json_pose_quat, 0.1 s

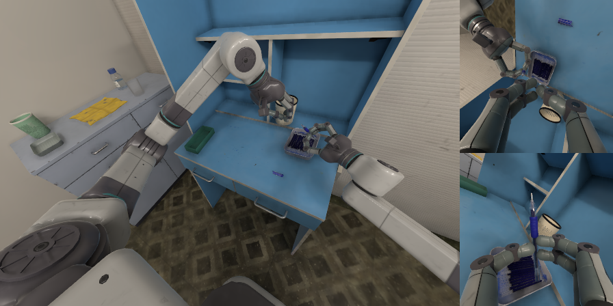R 715 87 122, 57 82 -10, 68 -40 61, 1, tips 0 -11 129, 12 8 130, -12 8 130. L 647 168 222, 39 -35 -85, -11 90 -43, 0, tips 0 8 145, 12 -7 148, -12 -5 146. Camera 224 49 536, 50 45 -74, 52 -84 -15
{"right": {"position": [0.715, 0.087, 0.122], "rotation": [0.102, -0.511, -0.537, -0.663], "gripper": 0.001, "thumb": [0.000, -0.011, 0.129], "index": [0.012, 0.008, 0.130], "middle": [-0.012, 0.008, 0.130]}, "left": {"position": [0.647, 0.168, 0.222], "rotation": [0.184, -0.099, 0.956, -0.204], "gripper": 0.000, "thumb": [0.000, 0.008, 0.145], "index": [0.012, -0.007, 0.148], "middle": [-0.012, -0.005, 0.146]}}

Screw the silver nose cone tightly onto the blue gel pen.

{"right": {"position": [0.715, 0.088, 0.121], "gripper": 0.000, "thumb": [0.000, 0.004, 0.119], "index": [0.012, -0.004, 0.122], "middle": [-0.012, -0.006, 0.121]}, "left": {"position": [0.661, 0.140, 0.219], "rotation": [0.214, -0.099, 0.942, -0.240], "thumb": [0.000, 0.006, 0.144], "index": [0.012, -0.003, 0.146], "middle": [-0.012, -0.004, 0.146]}}
